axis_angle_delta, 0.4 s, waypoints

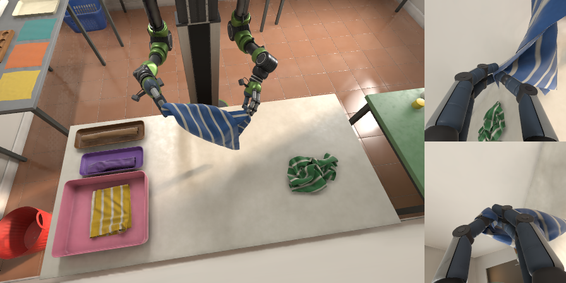R 566 -185 449, 90 41 -17, -20 3 -98, 0, tips 0 -5 145, 12 3 148, -12 1 147. L 528 152 316, 93 -33 -14, -30 -49 -82, 0, tips 0 6 146, 12 -3 146, -12 -5 148. Base. Camera 1011 -73 1057, -44 5 -90, 15 99 -1

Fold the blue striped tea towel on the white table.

right position: -0.5 -0.6 -2.3; rotation: 0.78 0.49 0.40 17.4; thumb: 0.0 1.7 -0.9; index: 0.0 -1.5 -0.8; middle: 0.0 -1.4 -0.7
left position: 0.8 2.3 2.9; rotation: 0.92 -0.17 0.36 9.2; thumb: 0.0 -2.1 -1.1; index: 0.0 1.3 -0.7; middle: 0.0 1.7 -0.8
base: 0.0 0.1 0.0
